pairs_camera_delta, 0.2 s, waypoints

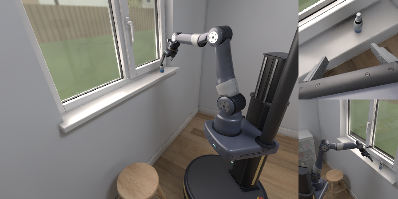R 142 -322 1223, -28 52 81, 78 -37 50, 110. Camera 1395, -8 -89 -45

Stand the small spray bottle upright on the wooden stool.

position x=+1 y=-10 z=+50 rotation rx=+2.1 ry=+2.5 rz=+4.7
